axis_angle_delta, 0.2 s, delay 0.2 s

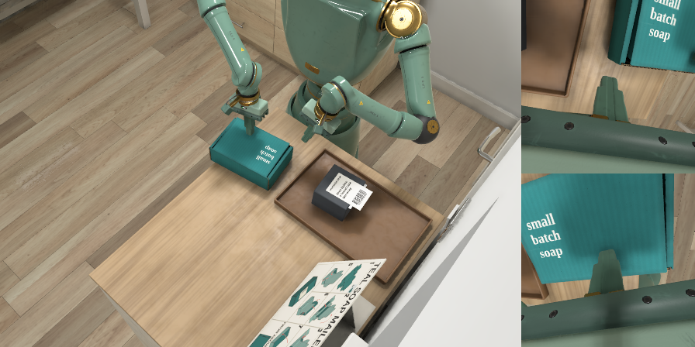R 510 19 893, 11 16 -98, 14 -98 -14, 0. L 431 176 910, 21 -24 -95, 7 -96 26, 0. Base. Camera 1219 616 2061, -43 -34 -84, -64 77 2

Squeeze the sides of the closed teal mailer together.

right position: 0.0 0.0 -1.2
left position: 0.0 0.0 0.0
base: 0.0 0.0 0.0
